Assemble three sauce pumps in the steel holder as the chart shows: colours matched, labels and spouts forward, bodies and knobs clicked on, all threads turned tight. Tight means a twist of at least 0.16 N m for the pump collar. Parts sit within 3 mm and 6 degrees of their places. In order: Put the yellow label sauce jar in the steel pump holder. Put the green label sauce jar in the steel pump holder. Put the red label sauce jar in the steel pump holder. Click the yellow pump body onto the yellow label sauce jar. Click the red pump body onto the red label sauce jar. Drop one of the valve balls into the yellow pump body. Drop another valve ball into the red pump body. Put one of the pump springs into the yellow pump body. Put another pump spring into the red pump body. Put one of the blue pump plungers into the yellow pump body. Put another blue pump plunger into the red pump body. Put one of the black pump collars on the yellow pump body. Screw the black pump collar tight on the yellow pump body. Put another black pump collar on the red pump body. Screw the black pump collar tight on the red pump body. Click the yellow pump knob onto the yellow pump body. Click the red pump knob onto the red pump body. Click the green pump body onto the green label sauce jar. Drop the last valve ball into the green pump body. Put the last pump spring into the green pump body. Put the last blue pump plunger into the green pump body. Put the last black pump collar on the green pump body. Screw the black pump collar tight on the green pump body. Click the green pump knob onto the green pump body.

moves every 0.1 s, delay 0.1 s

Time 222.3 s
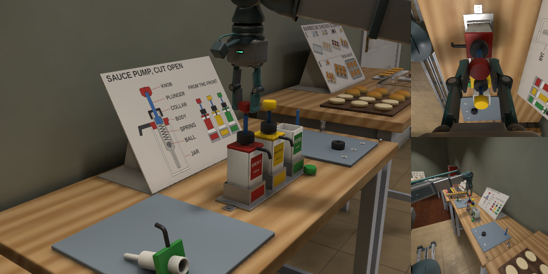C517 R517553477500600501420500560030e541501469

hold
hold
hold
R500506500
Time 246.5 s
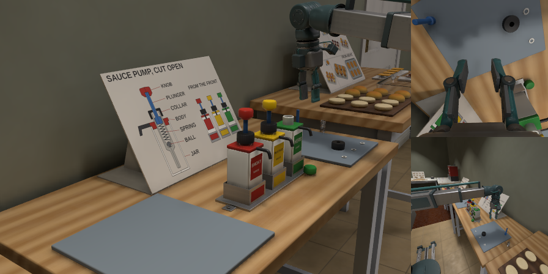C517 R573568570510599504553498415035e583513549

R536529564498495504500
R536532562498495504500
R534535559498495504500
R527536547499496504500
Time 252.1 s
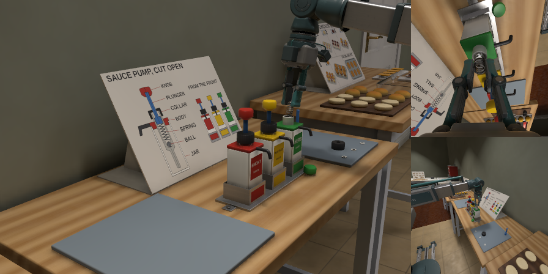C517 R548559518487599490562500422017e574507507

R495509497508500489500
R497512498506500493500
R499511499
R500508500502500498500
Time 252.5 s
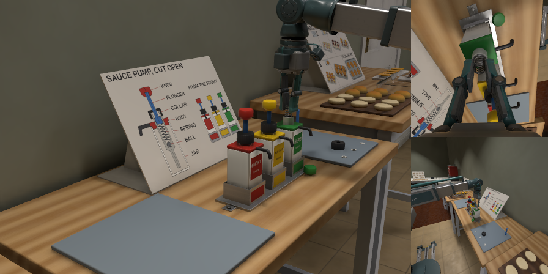C517 R547563517499600500562500422017e568510503

hold
R499502500
hold
hold
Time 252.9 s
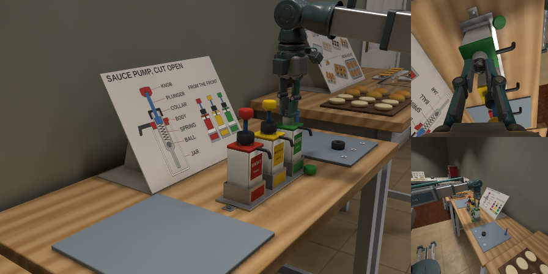C517 R547565517500600501562500422017e567511502

hold
R500500500500500500513
hold
hold
hold
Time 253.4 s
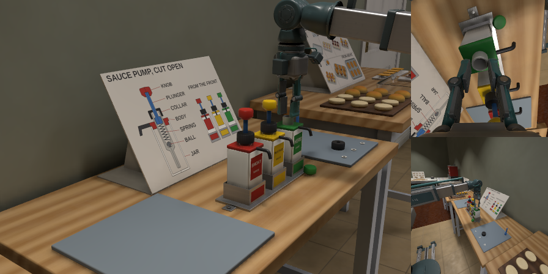C517 R547565517500600501562501422030e567511502

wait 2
R503491509
R506483520
R512483539
R516490555499500500497
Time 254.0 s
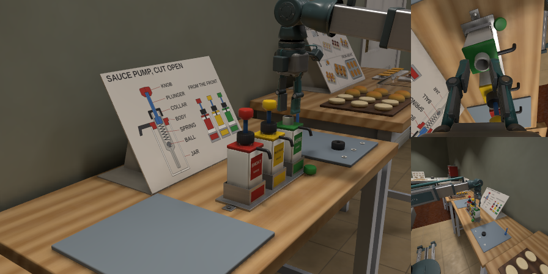C517 R548561521500600501562501422030e568507508

R519499566
R520505570
R521509569
R521512568
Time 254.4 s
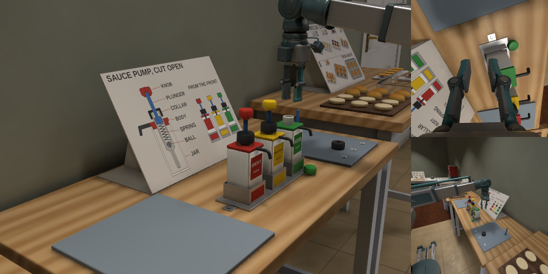C517 R554561544500600500562500422027e573508530

R520514568
R520516569
R520518568
R520520567
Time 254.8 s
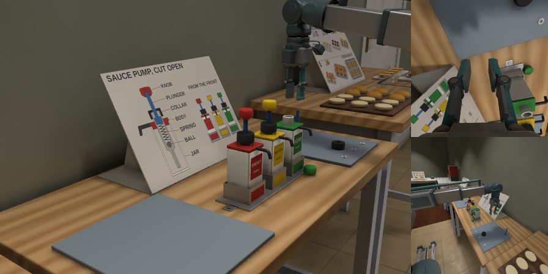C517 R561566569500600499562500422027e578512553

R520522566
R518524563
R515525551
R511523537
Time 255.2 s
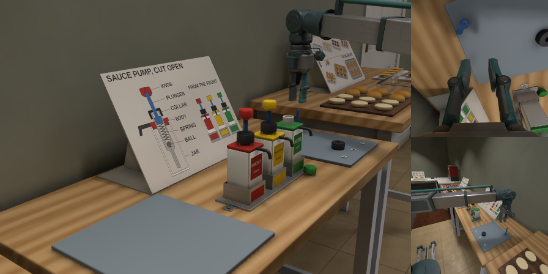C517 R568574593500600499562500422027e582519574

R506516519
R503507508
hold
hold
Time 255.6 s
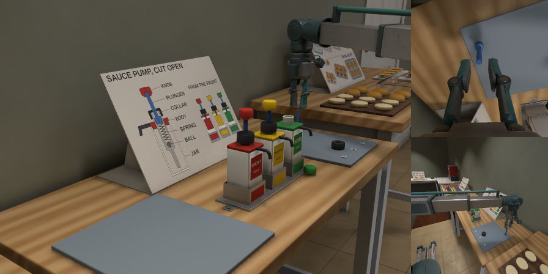C517 R570579600500600500562500422027e583523579

hold
R499511500
R499521500
R499526500
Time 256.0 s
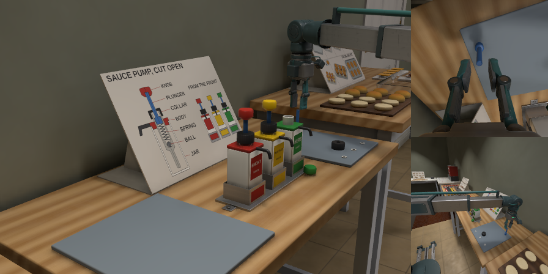C517 R570582600500600500562500422027e583526578

R499523500
R499517500
R500512500
R500507500
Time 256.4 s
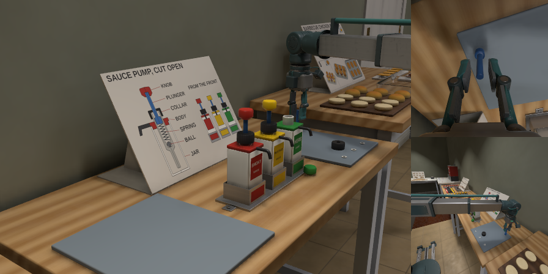C517 R570589600500600500562500422027e583532579

hold
hold
R500500500500500501473
hold
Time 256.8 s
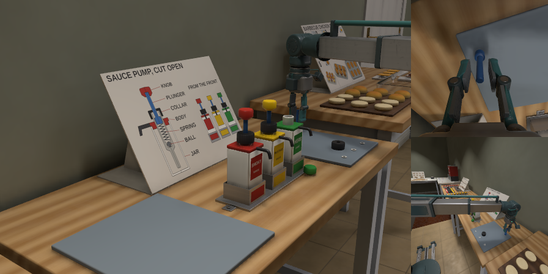C517 R570590600500600500562500422027e583533578

hold
hold
hold
hold
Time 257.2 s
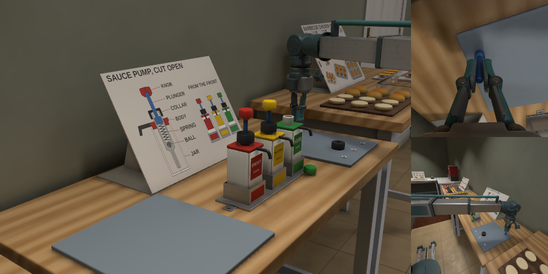C517 R570590600499600500562500422009e583533578

hold
hold
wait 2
R499483495
R497467488
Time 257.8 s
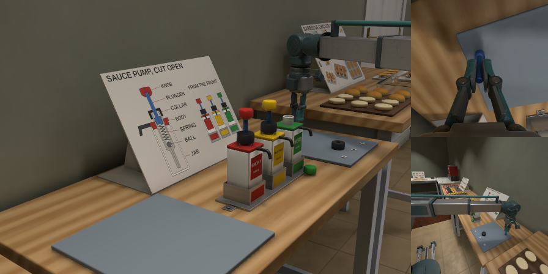C517 R570590600499600500562500422008e583533578

R492453471
R487452455
R483454442
R481459435
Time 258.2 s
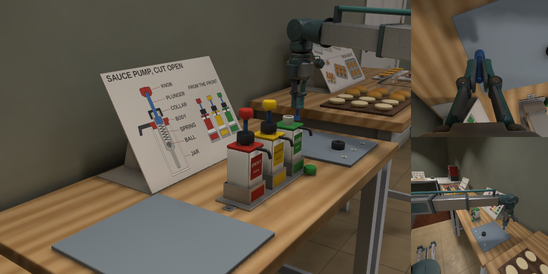C517 R567574588499600500562501422008e581517565

R481464432
R480467431
R479470430
R479472428
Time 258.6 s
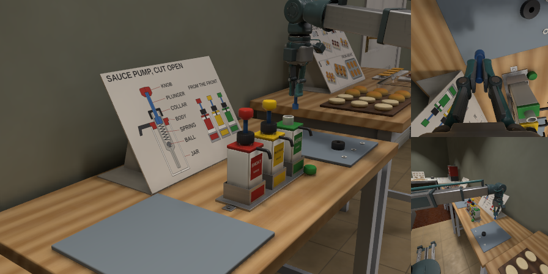C517 R560561564499600501562501422008e576506542

R479475428
R479478427
R478482427
R479488428
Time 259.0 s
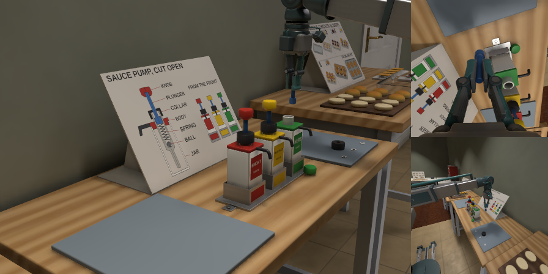C517 R553552538500600501562501422008e570499518

R483499441
R488509458
R494511478
hold
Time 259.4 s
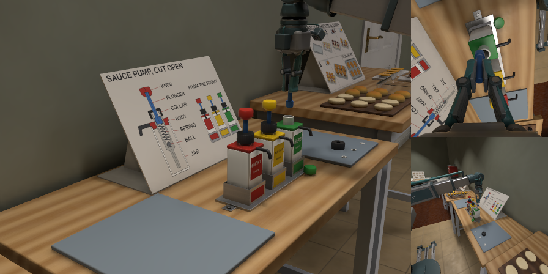C517 R547552518500600500563501422008e567500503

hold
hold
R500504501500500501500
R500508500
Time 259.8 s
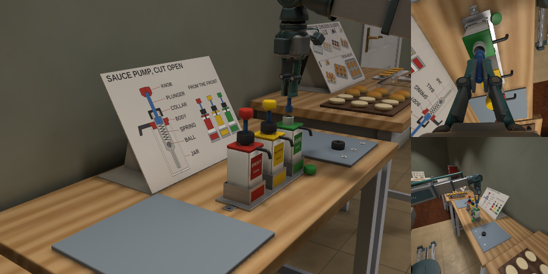C517 R547553517499600500562500422008e567501503

R500514500
R500518500
R500520500
R500518500
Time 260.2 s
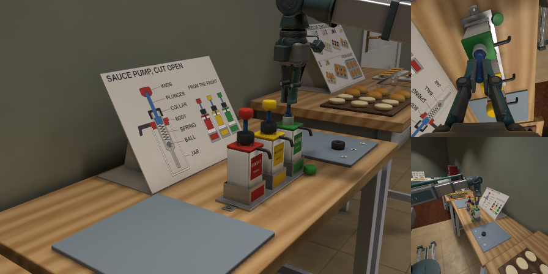C517 R547559517499600500562501422008e568506503

R500513500
R500509500
hold
hold
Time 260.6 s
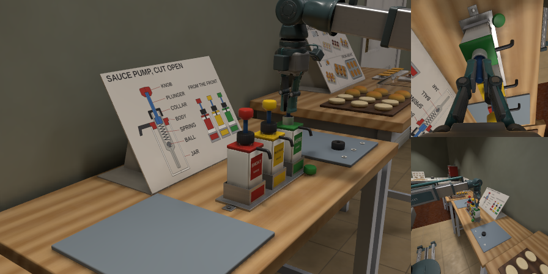C517 R547563517499600500562501422008e568509503

hold
R500500500500501500517
hold
hold
hold
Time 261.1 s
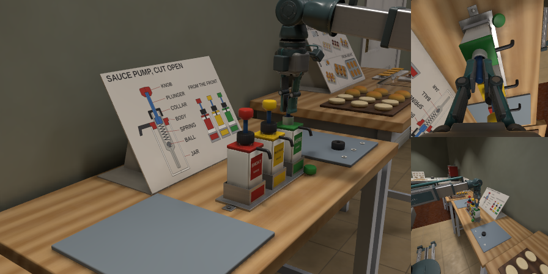C517 R547563517499600500562501421014e568509503

hold
hold
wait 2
R500484500
R501468500
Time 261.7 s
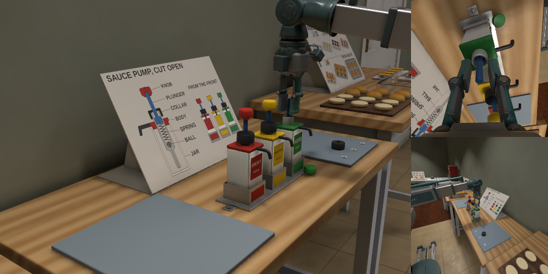C517 R547562517499600500562501421025e568508503

R503458502
R508461506
R521480518
R535502531500499500532
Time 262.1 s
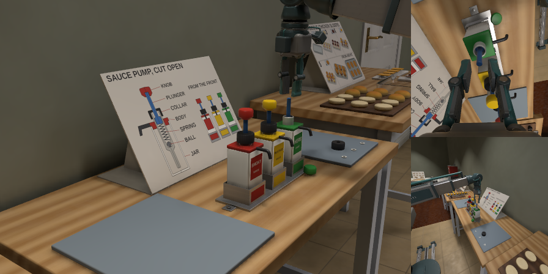C517 R548549518498600500562501421025e570497505

R547522541
R551533545500500499500
R551540545
R550543544
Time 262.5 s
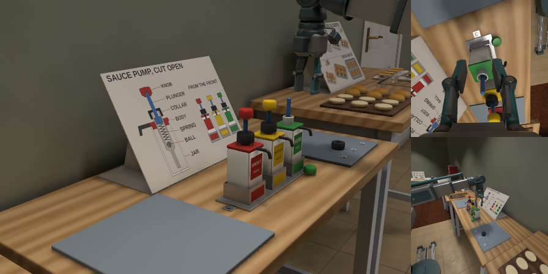C517 R564556533499600500562501422051e585506518

R549547542
R547550541
R543554538
R539556534501500499500
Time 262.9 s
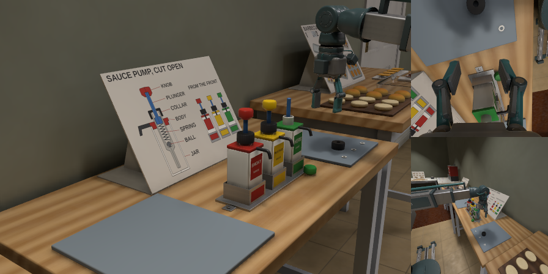C517 R582574548499600500562500422057e599521530

R529553525
R518545516
R508529508
R503513503
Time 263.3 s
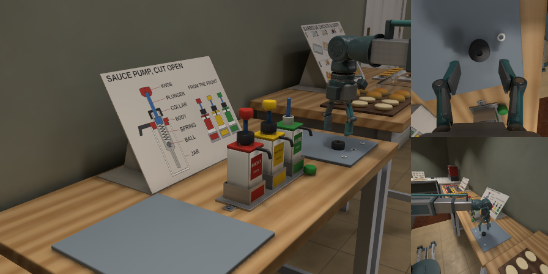C517 R591590556500600500562500422057e605533536

hold
hold
hold
R499508499
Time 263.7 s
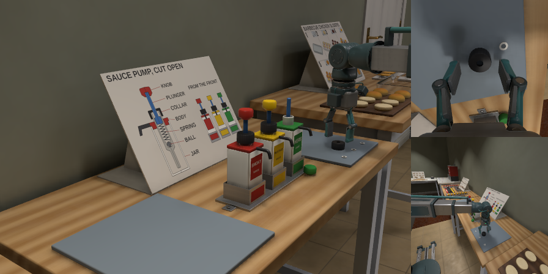C517 R592594557500600500562500422057e606535536

R500515499
R500517499499500500500
R500513500
R500507500
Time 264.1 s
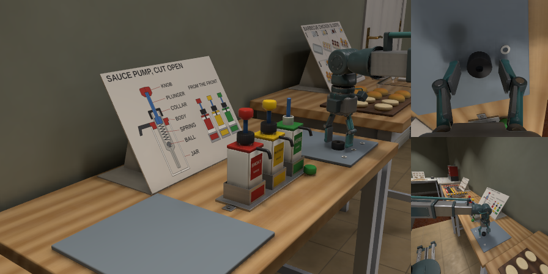C517 R592599557500600500562500422057e605540536

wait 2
R500500500500500500460
R500500500500500500460
R500500500500500500460
hold
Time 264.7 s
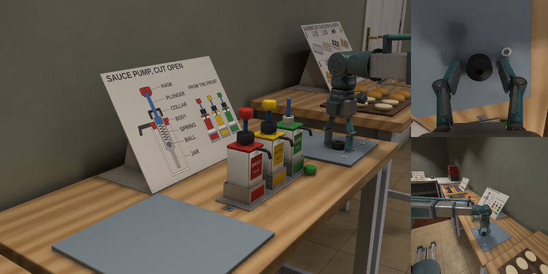C517 R592599557500600499562500422055e605540536

R500500500500500500460
R500500500500500500461
hold
hold
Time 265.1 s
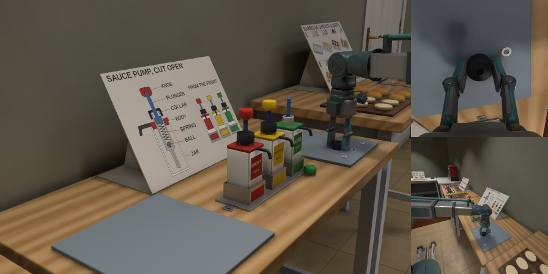C517 R592599557500600499562500422037e605540536

hold
hold
R499482499500496500500
R496464496500491500500
R488445489500482500500
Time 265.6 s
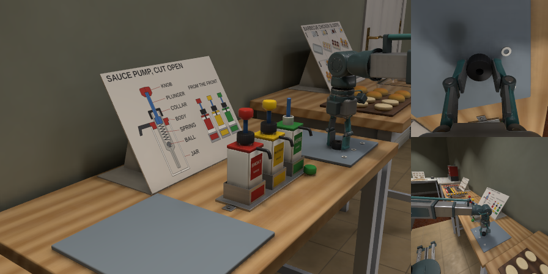C517 R591596557500600499564500423037e605536536

R478437481500475500500
R468436473500469500500
R462439467500466500500
R458444462500464500500
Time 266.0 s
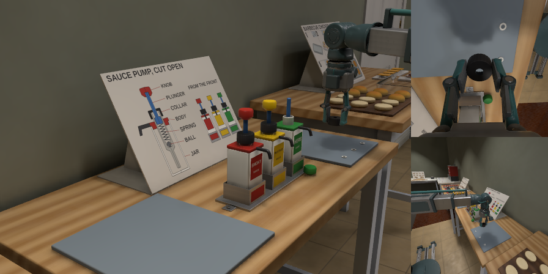C517 R583574549500600500585500447037e597517528

R454448460499463500500
R452451458499463500500
R450454456499464500500
R449457455499466500500
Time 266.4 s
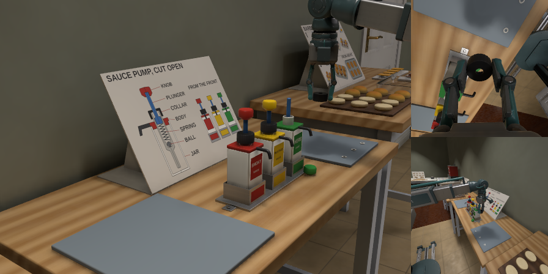C517 R567555535500600500599500489037e583501516

R449461455499468500500
R455470461499474500500
R465480470500481500500
R480490482
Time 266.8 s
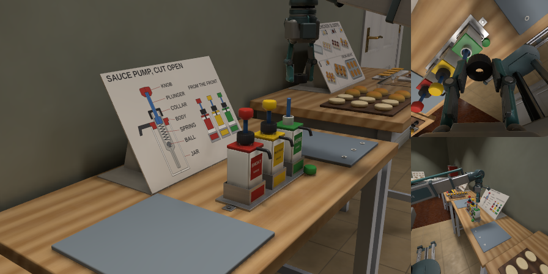C517 R550542520501600500597499526037e568491505

hold
R498499498499499501500
hold
hold
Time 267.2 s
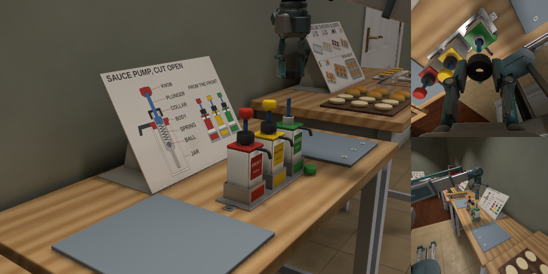C517 R547541517501600500595499531037e566490503

R500515501
R500528501
R500536501
R499533500
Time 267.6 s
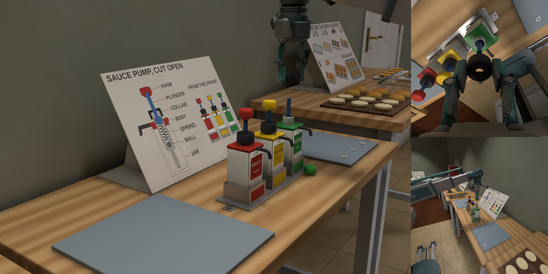C517 R547547517500600499595500531037e567497503

R500524500
R500517500
R500514500
R500514500
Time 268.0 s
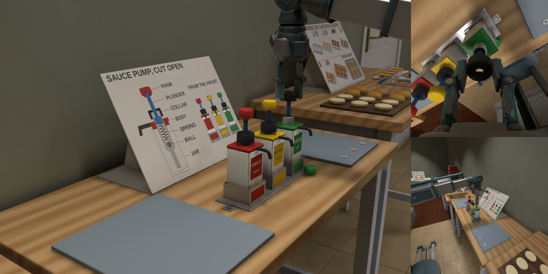C517 R547555517500600499595500531037e567502503

R500510500
hold
R500501500
hold
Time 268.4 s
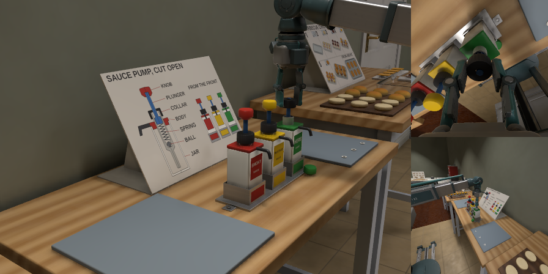C517 R547559517500600499595500531037e567506503

hold
R501510500
R501519500500500499500
R501521500
R500515500
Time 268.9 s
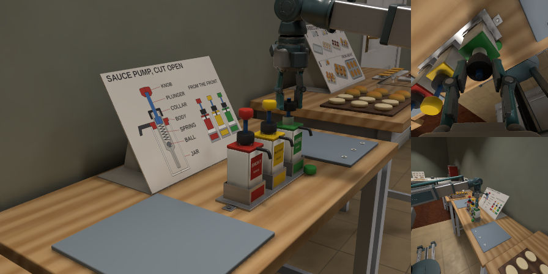C517 R547563517501600499595499531037e567510503

R500508500
R500506500
R500506500
R500505499500504500500
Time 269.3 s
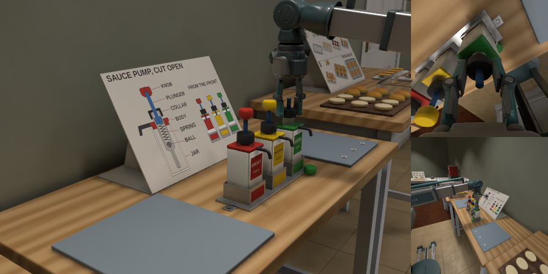C517 R547565517501600499595499531037e567512503

R500502499500523500500
R500502500500545500500
R500502500500560500500
R500502500500565500500
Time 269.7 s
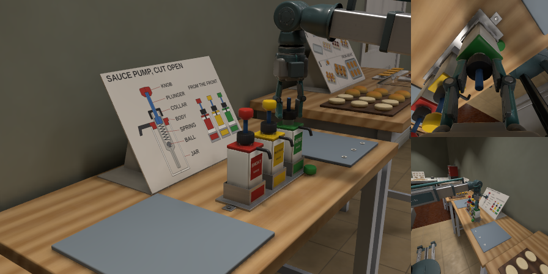C517 R547566517501600500600499498037e567512503

R500502500500567499500
R499502500500567499500
R499502500500568499500
R500502500500567499500
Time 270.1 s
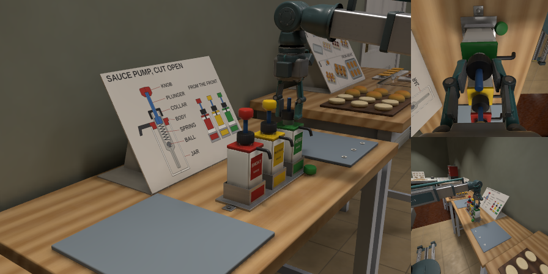C517 R547566517500600500567500426037e567512503

R500502500500567499500
R500502500500567499500
R500502500500568500500
R500502500500568500500
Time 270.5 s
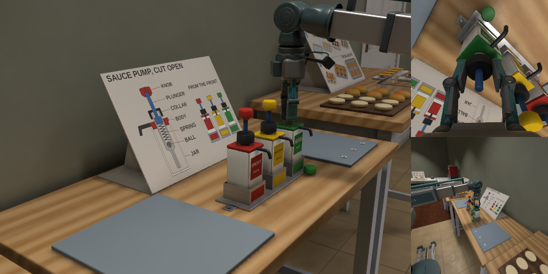C517 R547566517501600500491500400037e567512503

R500502500500567500500
R500502500500567499500
R500502500500567499500
R500502500500567499500
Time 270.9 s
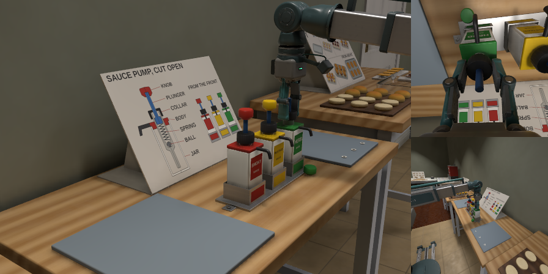C517 R547566517501600500428500431037e567512503

R500502500500567499500
R500502500500568499500
R500502500500568499500
R500502500500568499500
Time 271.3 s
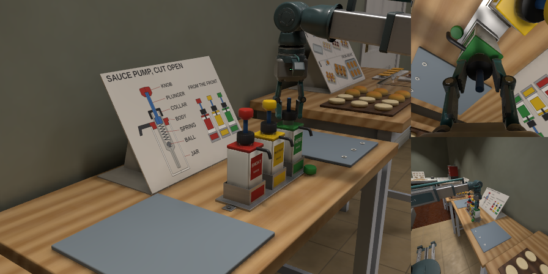C517 R547566517500600499401500517037e567512503

R500502500500567499500
R500502499500567499500
R499502499500567499500
R499502500500564499500
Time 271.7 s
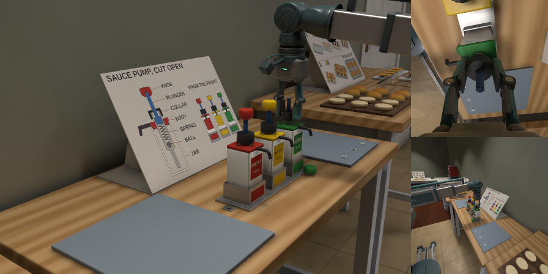C517 R547566517500600499437501578037e567512503

R499502500500545499500
hold
hold
hold
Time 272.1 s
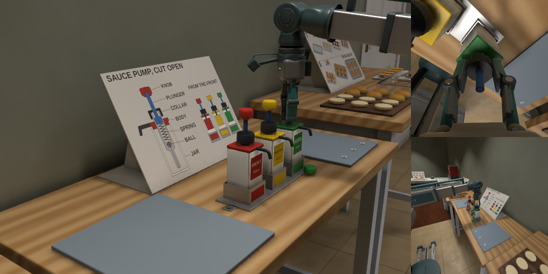C517 R547566517501600500491500600037e567513503

hold
R500501500500500500510
R500501500500500500509
hold
hold
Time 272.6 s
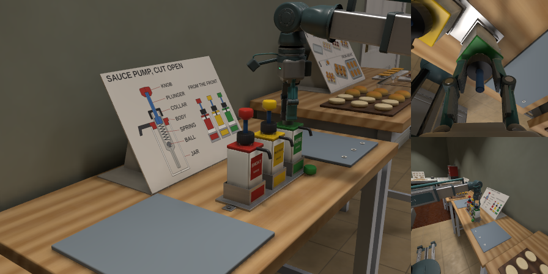C517 R547567517501600500491500600039e567513503

R500500500
hold
R500500500500488500500
R500500500499466500500
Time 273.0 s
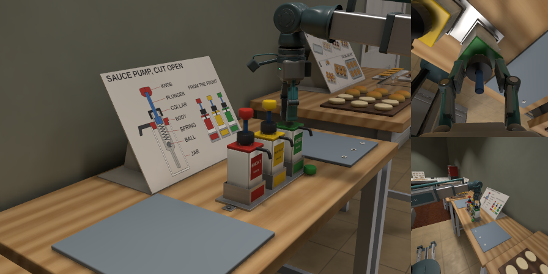C517 R547567517501600500491500600046e567513503

R500500500499447500500
R500500500499437500500
R500500500500434501500
R500500500500433501500
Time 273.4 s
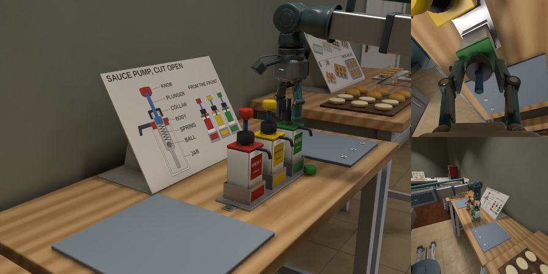C517 R547567517501600499434501575046e567513503

R500500500500434501500
R500500500499434500500
R500500500499434500500
R500500500500433500500
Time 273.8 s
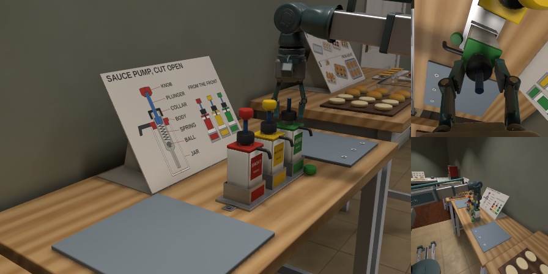C517 R547567517501600499400501502046e567513503

R500500500500433500500
R500500500500433500500
R500500500499434500500
R500500500499434500500
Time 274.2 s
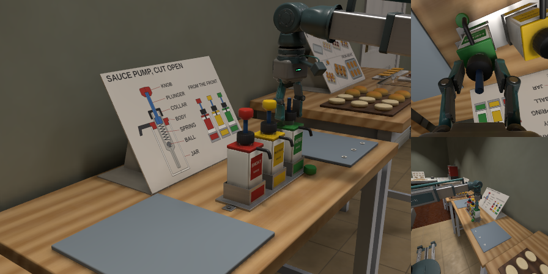C517 R547567517501600500431500428046e567513503

R500500500499434501500
R500500500499433501500
R500500500500433501500
R500500500500433500500
